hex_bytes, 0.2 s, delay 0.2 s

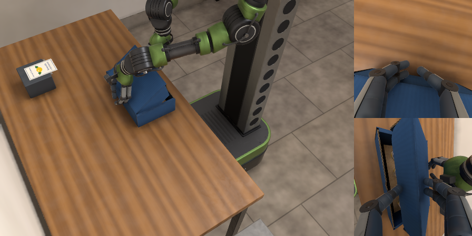R -100 961 963, -41 79 -46, -68 -60 -43, 42, tips 0 -30 145, 12 29 146, -12 29 147. L -221 1028 867, -30 93 -22, -61 0 80, 15, tips 0 17 145, 12 -16 146, -12 -16 147. Base. Camera 1099, 1 80 60, 100 -1 0

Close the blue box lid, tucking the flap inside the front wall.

7FA7A081F7ED80F80AAA7800800800800800800800800800800800800800800800E12800800800800800800800800800800800800
